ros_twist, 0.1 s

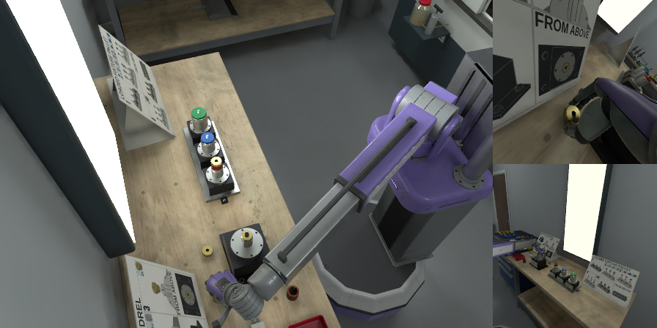R 749 267 874, 0 0 -100, 43 -90 0, 29, tips 15 24 121, 24 68 123, 6 68 123, -8 31 75, -18 32 67. Base. Camera 767 658 2092, -15 -56 -82, -97 26 0

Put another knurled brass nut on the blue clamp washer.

twist: {linear: {x: -0.020, y: -0.107, z: 0.141}, angular: {x: -0.01, y: 0.01, z: 0.24}}
gripper: {position: 0.013}
thumb: {thumb_x: 0.001, thumb_y: 0.010, thumb_z: -0.001}
index: {index_x: 0.000, index_y: 0.000, index_z: 0.000}
middle: {middle_x: 0.000, middle_y: 0.000, middle_z: 0.000}
ring: {ring_x: 0.001, ring_y: -0.004, ring_z: -0.014}
little: {little_x: 0.001, little_y: -0.005, little_z: -0.018}
cmd_vel: {linear: {x: 0.000, y: 0.000}, angular: {z: 0.00}}
